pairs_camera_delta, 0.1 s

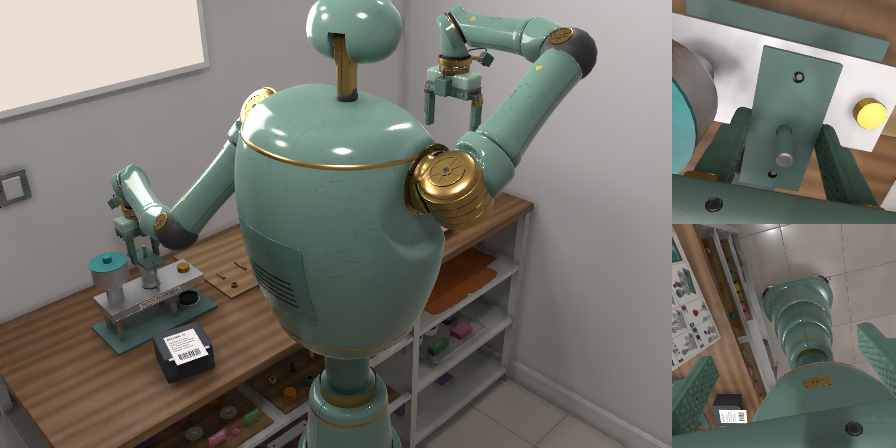R 250 -214 1469, 3 87 48, 68 34 -65, 110. L -497 81 1762, 3 88 48, 74 -34 58, 51. Base. Camera 1113, -3 -87 -48

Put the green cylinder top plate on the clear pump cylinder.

R: position x=+0 y=+0 z=+0 | L: position x=+0 y=+5 z=+3 rotation rx=+0.0 ry=+0.0 rz=+0.1 grip=-7
